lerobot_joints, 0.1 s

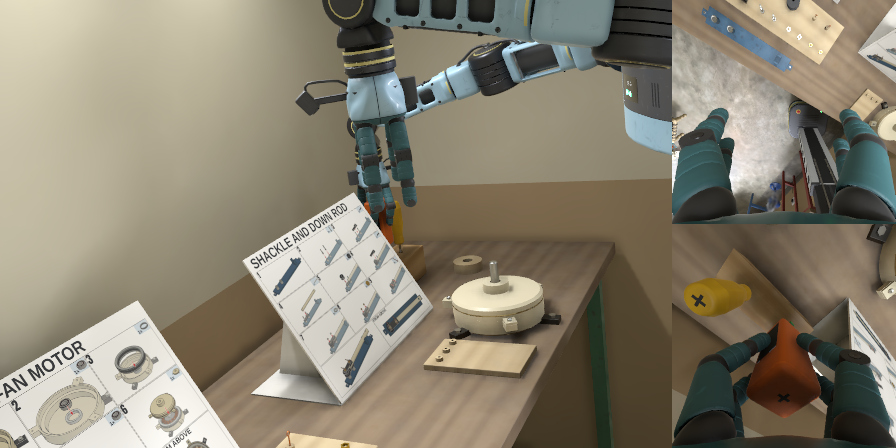R joints 75 55 -92 42 95 -74 -118, 528 -534 180, 0 0 -100, -26 97 0, 26, tips 19 -21 129, 19 21 130, -19 20 130, -19 -21 130. L joints 111 45 -97 75 -77 102 -59, 543 278 451, 0 0 -100, 0 -100 0, 112, tips 19 66 131, 19 -66 131, -19 -66 131, -19 66 131. Torso joints 842. Base. Camera 598 1224 677, 1 -96 -27, -99 3 -16
{"right_j1.pos": 75.1, "right_j2.pos": 54.6, "right_j3.pos": -92.1, "right_j4.pos": 42.4, "right_j5.pos": 94.9, "right_j6.pos": -73.9, "right_j7.pos": -117.6, "right_grip.pos": 23, "right_thumb_x.pos": 19.4, "right_thumb_y.pos": -21.2, "right_thumb_z.pos": 129.4, "right_index_x.pos": 18.6, "right_index_y.pos": 20.6, "right_index_z.pos": 130.1, "right_middle_x.pos": -18.6, "right_middle_y.pos": 20.3, "right_middle_z.pos": 129.7, "right_ring_x.pos": -18.6, "right_ring_y.pos": -21.1, "right_ring_z.pos": 129.9, "left_j1.pos": 111.2, "left_j2.pos": 44.6, "left_j3.pos": -96.9, "left_j4.pos": 75.3, "left_j5.pos": -77.4, "left_j6.pos": 101.6, "left_j7.pos": -58.9, "left_grip.pos": 100, "left_thumb_x.pos": 18.6, "left_thumb_y.pos": 66.1, "left_thumb_z.pos": 131.0, "left_index_x.pos": 18.6, "left_index_y.pos": -66.1, "left_index_z.pos": 131.0, "left_middle_x.pos": -18.6, "left_middle_y.pos": -66.1, "left_middle_z.pos": 131.0, "left_ring_x.pos": -18.6, "left_ring_y.pos": 66.1, "left_ring_z.pos": 131.0, "t1.pos": 842.2, "forward.pos": 0.0, "left.pos": 0.0, "turn_left.pos": 0.0}

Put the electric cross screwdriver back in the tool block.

{"right_j1.pos": 75.0, "right_j2.pos": 54.7, "right_j3.pos": -92.1, "right_j4.pos": 42.6, "right_j5.pos": 95.0, "right_j6.pos": -73.8, "right_j7.pos": -117.5, "right_grip.pos": 43, "right_thumb_x.pos": 18.4, "right_thumb_y.pos": -32.3, "right_thumb_z.pos": 130.4, "right_index_x.pos": 18.6, "right_index_y.pos": 32.5, "right_index_z.pos": 130.2, "right_middle_x.pos": -18.6, "right_middle_y.pos": 32.7, "right_middle_z.pos": 130.8, "right_ring_x.pos": -18.6, "right_ring_y.pos": -32.9, "right_ring_z.pos": 131.0, "left_j1.pos": 111.3, "left_j2.pos": 44.6, "left_j3.pos": -96.9, "left_j4.pos": 75.4, "left_j5.pos": -77.4, "left_j6.pos": 101.6, "left_j7.pos": -58.8, "left_grip.pos": 100, "left_thumb_x.pos": 18.6, "left_thumb_y.pos": 66.1, "left_thumb_z.pos": 131.0, "left_index_x.pos": 18.6, "left_index_y.pos": -66.1, "left_index_z.pos": 131.0, "left_middle_x.pos": -18.6, "left_middle_y.pos": -66.1, "left_middle_z.pos": 131.0, "left_ring_x.pos": -18.6, "left_ring_y.pos": 66.1, "left_ring_z.pos": 131.0, "t1.pos": 842.2, "forward.pos": 0.0, "left.pos": 0.1, "turn_left.pos": 0.0}
